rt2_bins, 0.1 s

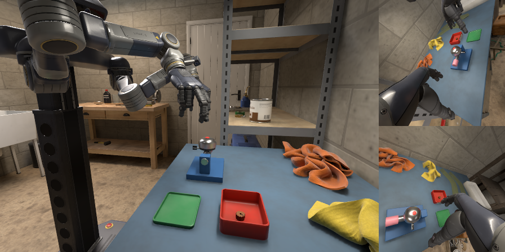R 542 -185 198, 0 0 -100, 73 -68 0, 95, tips 15 -8 124, 24 102 125, 6 102 125, -10 41 63, -22 39 59. L 521 80 182, 0 0 -100, -71 70 0, 90, tips 15 6 125, 24 -100 125, 6 -99 126, -10 -40 66, -21 -39 59. Base. Camera 637 -707 279, -19 96 -21, 98 19 -1

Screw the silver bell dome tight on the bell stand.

0 121 121 133 128 128 152 3 128 128 128 128 128 128 128 128 128 128 128 129 128 128 128 128 128 128 128 128 128 3 128 129 128 128 127 128 128 127 128 128 128 128 128 128 128 128 128 128
